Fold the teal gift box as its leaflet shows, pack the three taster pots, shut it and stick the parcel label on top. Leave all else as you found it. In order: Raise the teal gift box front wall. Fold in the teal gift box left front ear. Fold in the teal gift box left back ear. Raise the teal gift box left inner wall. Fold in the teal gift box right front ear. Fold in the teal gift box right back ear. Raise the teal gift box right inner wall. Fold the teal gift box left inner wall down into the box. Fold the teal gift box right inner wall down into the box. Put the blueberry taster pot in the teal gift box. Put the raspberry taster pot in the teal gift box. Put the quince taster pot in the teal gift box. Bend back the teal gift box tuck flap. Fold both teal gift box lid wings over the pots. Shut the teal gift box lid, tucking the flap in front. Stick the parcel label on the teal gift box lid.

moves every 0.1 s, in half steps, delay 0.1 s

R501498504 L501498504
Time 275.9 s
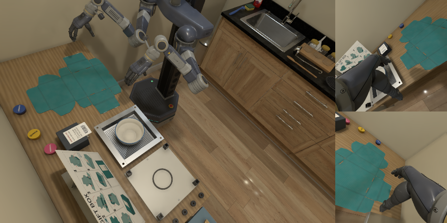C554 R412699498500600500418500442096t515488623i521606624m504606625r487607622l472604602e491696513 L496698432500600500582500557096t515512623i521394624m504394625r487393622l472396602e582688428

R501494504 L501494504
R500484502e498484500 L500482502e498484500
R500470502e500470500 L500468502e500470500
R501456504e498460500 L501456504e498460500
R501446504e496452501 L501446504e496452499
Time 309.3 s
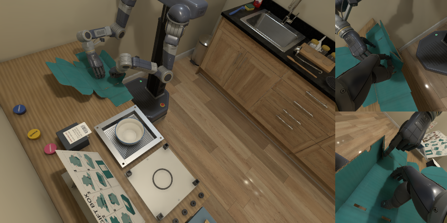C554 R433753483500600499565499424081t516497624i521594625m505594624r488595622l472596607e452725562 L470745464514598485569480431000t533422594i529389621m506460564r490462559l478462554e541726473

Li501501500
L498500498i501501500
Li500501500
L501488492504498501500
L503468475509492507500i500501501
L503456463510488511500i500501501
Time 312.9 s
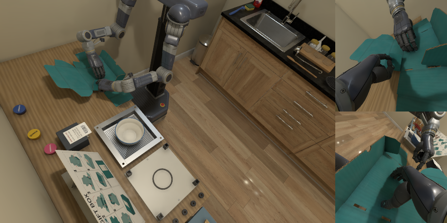C554 R433753483500600499565499424081t516497624i521594625m505593624r488595622l472596607e452725562 L448747441480598508591522466000t533422594i530390621m506460564r490462559l478462554e538724469

L483506506i499499499
L496502501
Li499500500
hold
L512490496501502504500
L531474490503504508500i499500501
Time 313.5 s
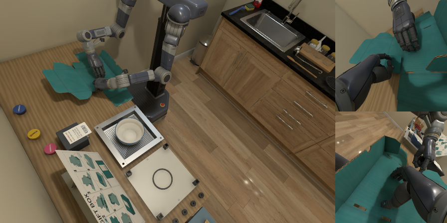C554 R433753483500600499565499424081t516497624i521594625m505593624r488595622l472596607e452725562 L447747441482598506592519466000t533422594i529389620m506460564r490462559l478462554e538724469

L550466481504502512500i499501501
L563466475506496515500
L571470472506490517500
L578476467506486517500i500501500
L585490472507482519500
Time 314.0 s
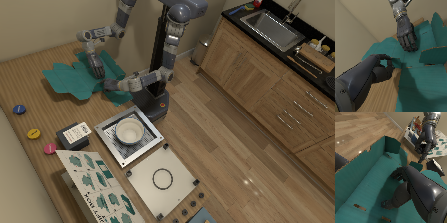C554 R433753483500600499565499424081t516497624i521594625m505593624r488595622l472596607e452725562 L462739436469595509590532471000t533422594i528390621m506460564r490462559l478462554e544727477

L589506488505480522500
L589520504503478524500
L589532514503478524500
L587538518503476524500
L586542522503476524500
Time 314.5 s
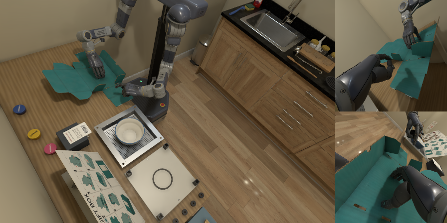C554 R433753483500600499565499424081t516497624i521594625m505593624r488595622l472596607e452725562 L486743435447585504584553491000t533422594i528390621m506460564r490462559l478462554e543730502

L579550531501476524500
L570558539501476524500
L561564544499476522500
L553570545499476522500
L535574537499480522500e473494510
